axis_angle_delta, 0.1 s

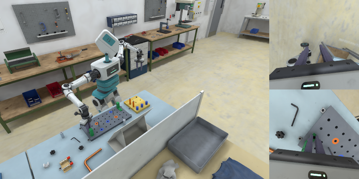R 344 -612 48, 0 0 -100, -28 96 0, 12. L 202 470 183, 0 0 -100, 98 17 0, 50. Base. Camera 1253 -1160 1147, -47 68 -56, 83 56 -2

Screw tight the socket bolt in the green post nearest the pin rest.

right rotation: 0.11 -0.09 0.99 0.1; gripper: 2.7
left position: 0.0 0.0 0.0
base: 0.0 0.0 0.0
